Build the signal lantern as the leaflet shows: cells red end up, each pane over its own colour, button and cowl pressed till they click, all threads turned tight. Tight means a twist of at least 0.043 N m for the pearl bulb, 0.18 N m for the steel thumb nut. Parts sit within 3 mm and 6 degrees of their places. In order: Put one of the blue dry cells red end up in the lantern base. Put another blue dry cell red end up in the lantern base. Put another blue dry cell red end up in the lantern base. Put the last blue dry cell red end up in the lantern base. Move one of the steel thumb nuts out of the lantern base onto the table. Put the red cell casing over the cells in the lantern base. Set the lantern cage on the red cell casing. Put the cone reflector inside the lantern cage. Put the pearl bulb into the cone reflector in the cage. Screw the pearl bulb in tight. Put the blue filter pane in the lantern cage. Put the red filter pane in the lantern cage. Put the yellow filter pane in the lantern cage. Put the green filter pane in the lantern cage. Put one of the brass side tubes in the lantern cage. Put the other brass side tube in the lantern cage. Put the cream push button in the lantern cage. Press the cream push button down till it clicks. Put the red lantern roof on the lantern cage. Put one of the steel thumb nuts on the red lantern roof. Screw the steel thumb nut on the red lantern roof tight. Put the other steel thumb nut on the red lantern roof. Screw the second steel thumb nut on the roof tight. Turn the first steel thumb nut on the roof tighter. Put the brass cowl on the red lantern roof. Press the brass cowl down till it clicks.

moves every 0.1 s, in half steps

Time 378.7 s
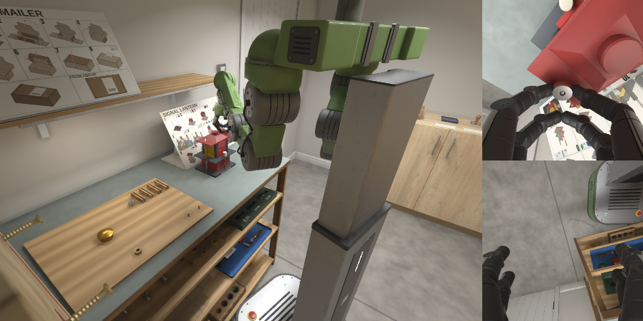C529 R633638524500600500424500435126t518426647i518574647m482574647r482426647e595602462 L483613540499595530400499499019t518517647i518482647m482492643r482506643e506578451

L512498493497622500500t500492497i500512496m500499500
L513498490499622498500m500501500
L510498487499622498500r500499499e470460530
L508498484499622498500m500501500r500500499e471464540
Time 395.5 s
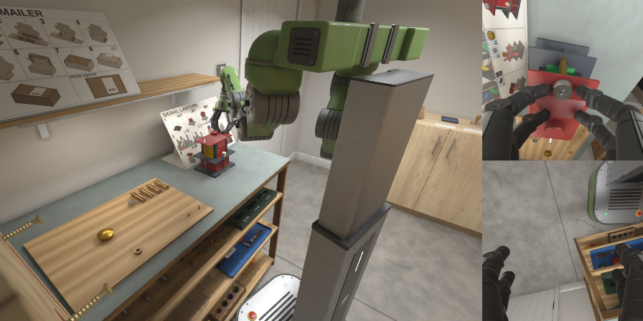C529 R632638523500600500424500435126t518426647i518574647m482574647r482426647e594601462 L481613532489596473592500462031t518523646i518476647m482477646r482524646e505565473

L504502495500466500500
L501502494
hold
hold
L498502494502502499500t500497500i500504500m500503501r500497500
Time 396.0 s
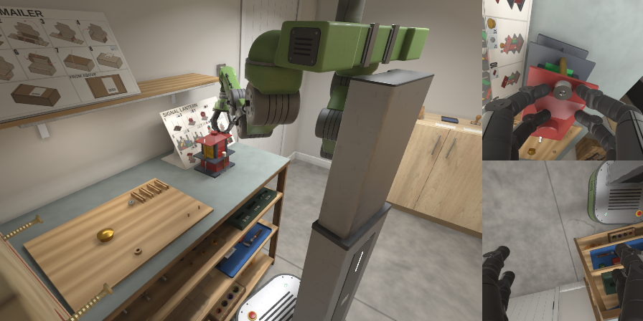C529 R633638523500600500424500435126t518426647i518574647m482574647r482426647e594601462 L481613532491596472596500471031t518523646i518476647m482477646r482524646e504563474

L497502492t500496501i500505500m500504501r500496501
L497504492502502499500t500496501i500505500
L500504493502502499500t500495500i500505500m500504500r500496500
L500504493502506499500t500495500i500504500m500504501r500494500
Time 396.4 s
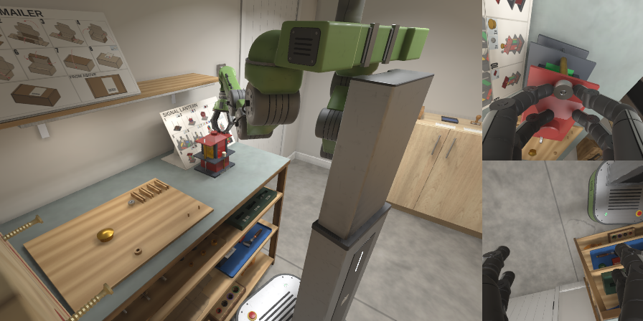C529 R633638523500600500424500435126t518426647i518574647m482574647r482426647e594601462 L481613532491596473595500470022t518519647i518481647m482482646r482520647e503563474

L498502494500512500500t500495498i500505498m500503499r500494498
L496502495500524500500t500491496i500514494m500509496r500488495
L495502496500542500500t500486494i500521491m500514494r500484493
L493500500502574499500i500520492m500514494
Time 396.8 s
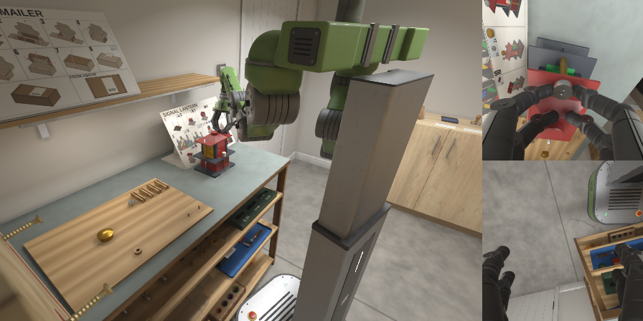C529 R633638524500600500424500435126t518426647i518574647m482574647r482426647e594601462 L480614532487596474589500455019t518517646i518482646m482491643r482509643e505565473

L491500502500604500500t500489496i500517494m500506498r500494498e522528470
L494500505501618502500t500490497i500514495m500502500r500499500
L495500506501622502500t500489496i500517494m500503499r500497499
Re501504502 L496500508500622500500t500488495i500519492m500505497r500495497e512538453
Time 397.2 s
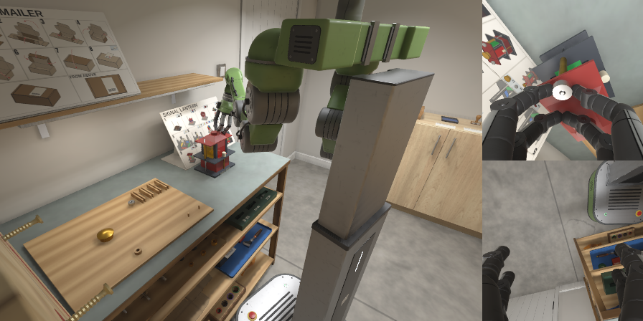C529 R632638523500600500424500435126t518426647i518574647m482574647r482426647e594601462 L478614534473596492532501405019t519517646i518482647m482493643r482506642e509572465

Re501506502 L499500508498622501500m500506497e506532452
L502500509500624503500t500489496i500519493m500505498r500496498
L506500508501624502500t500490496
L509500505500622500500
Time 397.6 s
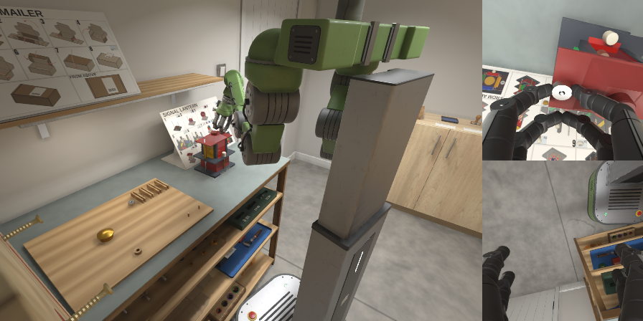C529 R632638524500600500424500435126t518426647i518574647m482574647r482426647e594601462 L479614537475596515448500414019t519516646i518482647m482494642r482506642e509578455

L510500503500622500500
L511500501500622500500
L512500499500622500500
L514500495500624500500
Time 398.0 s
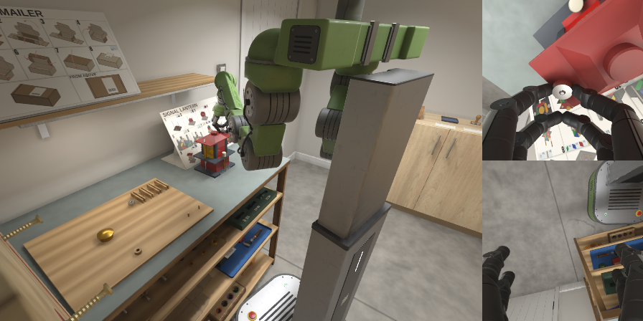C529 R632638524500600500424500435126t518426647i518574647m482574647r482426647e594601462 L481614540495596529402500482021t519517646i518480648m482494642r482506642e505579451

L514502489500624500500
L511502481498624501500
L506502475498624501500t499488496i500520492m500505498r500495499
L496500472500624503500t500491497i500518493m500505499e470456536
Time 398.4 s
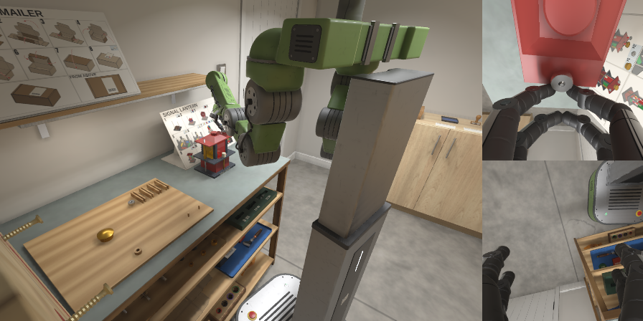C529 R633638524500600500424500435126t518426647i518574647m482574647r482426647e594601461 L487614540519595524423500564009t518510644i518485646m482494642r482506642e500573454

L488502474500618503500t500505503i500499500m500491504r500509504e473464544
L483502481500574503500t501507503r500509504
L481502489498528501500t501506502m500492503
hold
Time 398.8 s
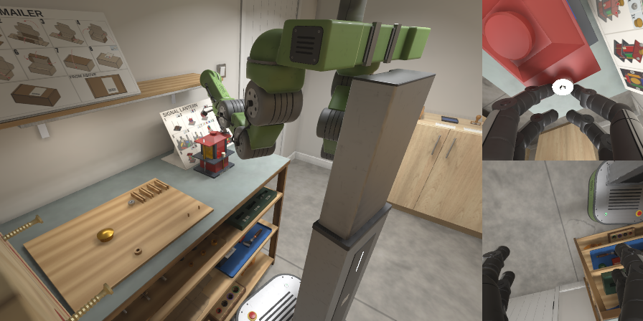C529 R632638523500600500424500435126t518426647i518574647m482574647r482426647e594601461 L487614536528595511467499594020t518518648i518482647m482486646r482514646e497568459

hold
Lt500498499
L502498499500500500500i500504499 B500500500
Lt500497499i500505499
